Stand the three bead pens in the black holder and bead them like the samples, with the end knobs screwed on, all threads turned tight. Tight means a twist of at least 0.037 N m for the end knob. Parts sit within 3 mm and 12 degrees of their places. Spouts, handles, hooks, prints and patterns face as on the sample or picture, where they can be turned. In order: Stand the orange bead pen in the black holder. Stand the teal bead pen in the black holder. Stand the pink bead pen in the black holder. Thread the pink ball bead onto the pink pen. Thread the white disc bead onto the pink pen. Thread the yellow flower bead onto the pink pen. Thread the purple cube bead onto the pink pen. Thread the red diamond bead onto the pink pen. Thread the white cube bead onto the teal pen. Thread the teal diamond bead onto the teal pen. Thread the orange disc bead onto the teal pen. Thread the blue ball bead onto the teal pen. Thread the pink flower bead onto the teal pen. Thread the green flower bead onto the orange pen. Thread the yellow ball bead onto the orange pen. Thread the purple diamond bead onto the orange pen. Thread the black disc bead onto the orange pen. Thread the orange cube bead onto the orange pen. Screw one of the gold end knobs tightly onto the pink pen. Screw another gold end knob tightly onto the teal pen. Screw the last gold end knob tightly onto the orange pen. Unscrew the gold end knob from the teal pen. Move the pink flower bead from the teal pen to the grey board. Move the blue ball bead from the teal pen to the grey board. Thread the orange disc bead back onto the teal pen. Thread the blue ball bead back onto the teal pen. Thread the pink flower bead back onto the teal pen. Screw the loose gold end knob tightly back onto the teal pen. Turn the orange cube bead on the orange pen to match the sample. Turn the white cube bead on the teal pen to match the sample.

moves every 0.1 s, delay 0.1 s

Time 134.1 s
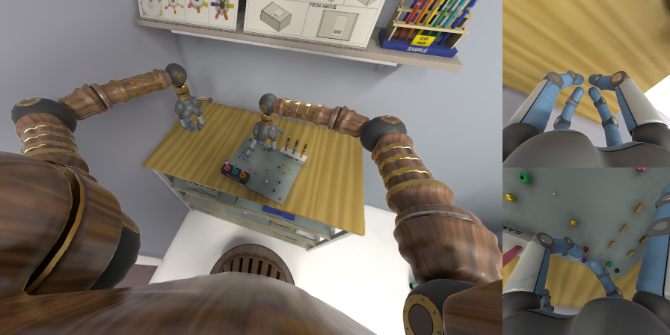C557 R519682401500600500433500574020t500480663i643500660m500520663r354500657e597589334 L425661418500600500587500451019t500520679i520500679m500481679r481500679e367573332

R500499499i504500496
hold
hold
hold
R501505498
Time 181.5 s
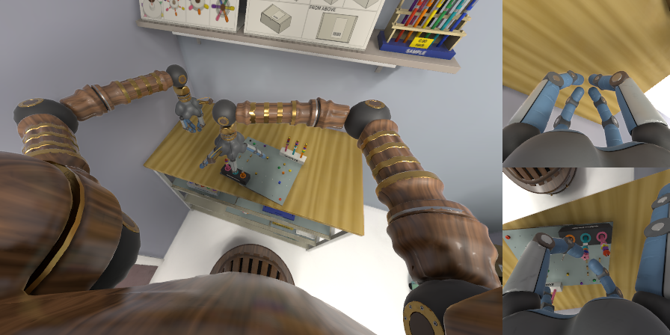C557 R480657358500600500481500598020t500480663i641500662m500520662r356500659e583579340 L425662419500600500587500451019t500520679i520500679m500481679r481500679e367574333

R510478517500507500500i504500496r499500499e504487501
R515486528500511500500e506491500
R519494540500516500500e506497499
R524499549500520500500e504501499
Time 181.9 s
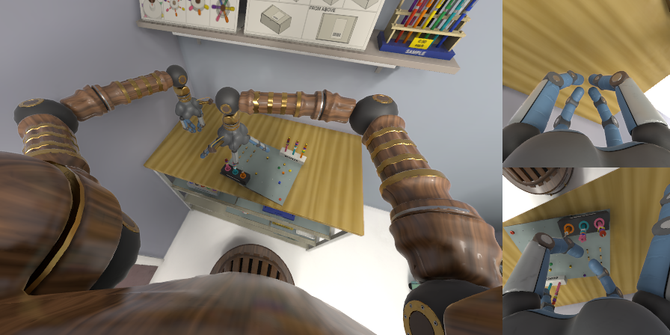C556 R485651368500600500494500600020t500480663i645500658m500520662r355500658e586575340 L425662419500600500587500451019t500520679i520500679m500481679r481500679e367574333

R526505554500521500500e502502499
R526516552501520500500e496508500
R524526549501519500500e491514500
R522536545501518500500e488519499
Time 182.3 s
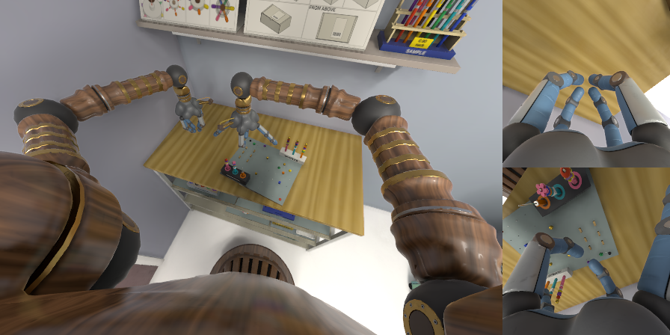C557 R496655392500600499525501597020t500480663i645500658m500520662r354500658e585578339 L425662418500600500587500451019t500520679i520500679m500481679r481500679e367574333

R520543540502516500500e484522499
R517547534502514500500e481524498
R513544525502510500500e480522498
R507536514502506500500
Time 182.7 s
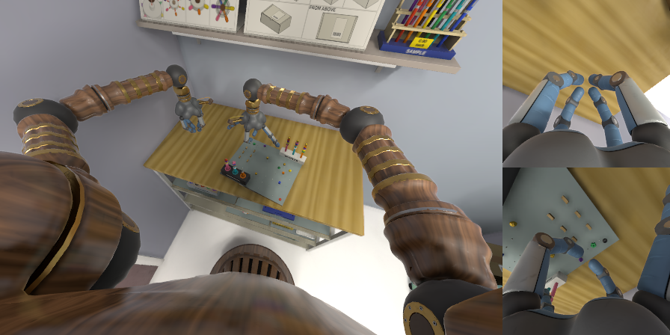C557 R504675410500600498548502588020t500480663i646500658m500520662r354500658e578587339 L425662418500600500587500451019t500520679i520500679m500481679r481500679e367574332

R504523505
R501509500
hold
R500499498501500500500
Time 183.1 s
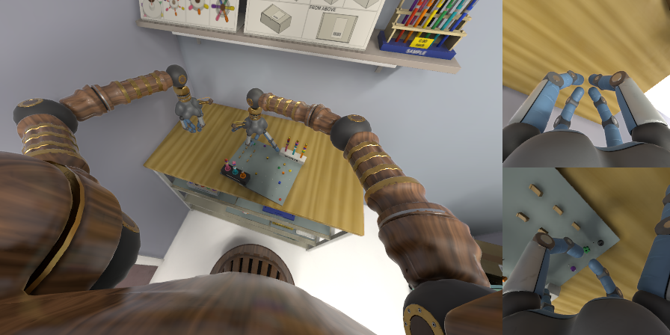C557 R505683413500600499551501586020t500480663i646500658m500520662r354500658e576591338 L425662418500600500587500451019t500520679i520500679m500481679r481500679e367574332

hold
hold
R501506499
R501512499
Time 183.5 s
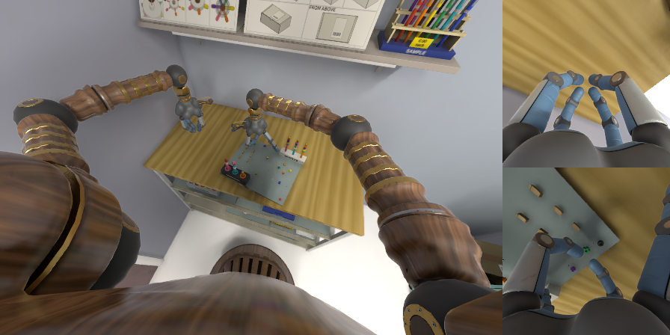C557 R505684413500600500551500586020t500480663i646500658m500520662r354500658e576591338 L425662418500600500587500451019t500520679i520500679m500481679r481500679e367574332

R501512498
R501508498t500502500m500498500
R501504498t500505500m500496500
R500501498m500496500
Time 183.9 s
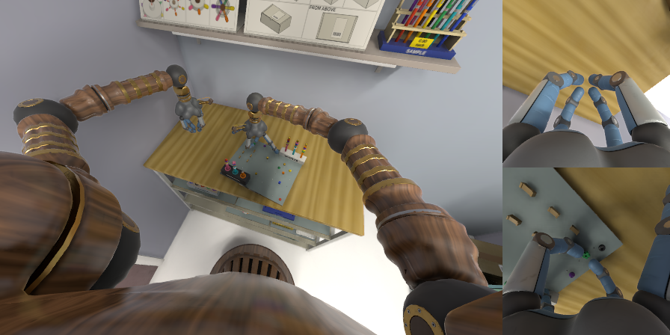C557 R505689412500600500551500586019t500481663i646500658m500519662r354500658e575594337 L425662418500600500587500451019t500520679i520500679m500481679r481500679e367574332

Rt500505500m500495500
R501499499t500501500m500498500
Rt500501499i498500502m500497498r503500502
Ri494500505r506500505
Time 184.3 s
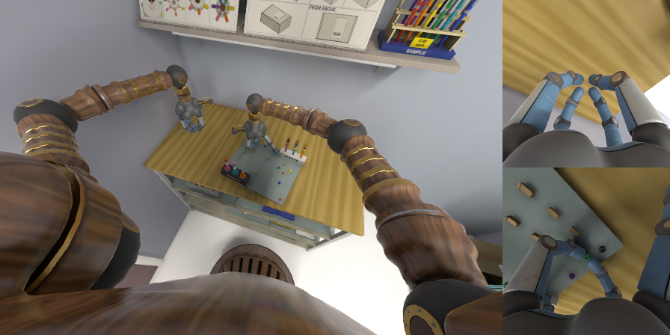C557 R505689413500600500551500586011t500485663i646500658m500516663r354500658e575594337 L425662418500600500587500451019t500520679i520500679m500481679r481500679e367574333

Rt500503498i493500506m500497498r508500506
Rt500502499i492500506r507500505
Ri492500506r507500505
R501499498i493500505r505500504
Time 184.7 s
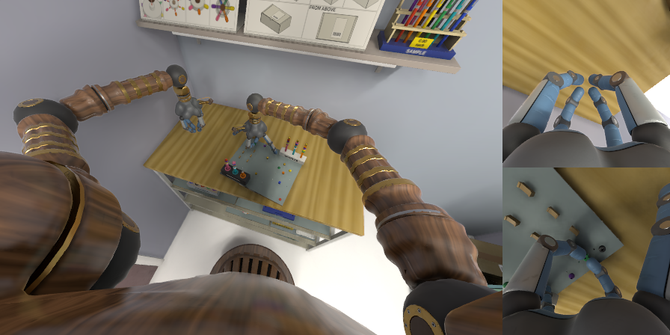C557 R505689413500600500551500586009t500486662i638500664m500515662r363500664e575594337 L425662418500600500587500451019t500520679i520500679m500481679r481500679e367574333

hold
Rr503500503
hold
hold
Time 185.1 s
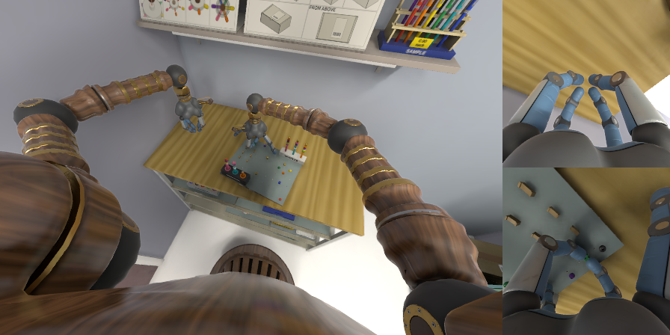C557 R505689413500600500551500586009t500486662i633500668m500515662r366500667e575594337 L425662418500600500587500451019t500520679i520500679m500481679r481500679e367574333

R501498498i499500501r501500500
R501496498501500500500
R501493499
R500489498r501500501
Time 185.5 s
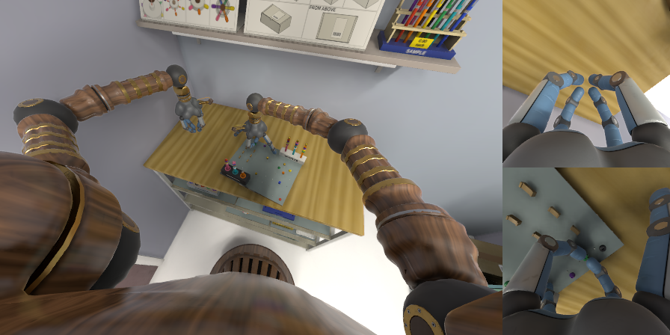C557 R505688412501600500551499586009t500486662i632500668m500515662r367500668e576593337 L425662418500600500587499451019t500520679i520500679m500481679r481500679e367574332

R500481495e501490503
R499473490500499500500e507484503
R496462481500497500500
R493454470499495500500
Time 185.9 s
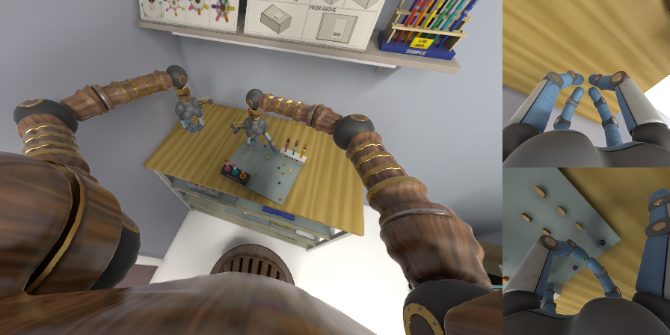C557 R505678409500600501550499587009t500486662i632500669m500515662r368500668e581587338 L425662418500600500587499451019t500520679i520500679m500481679r481500679e367574332

R492453463499494500500e517481501
R491457458499493500500e516482500
R489461454499493500500e513483500
R488467451499492500500e509487500
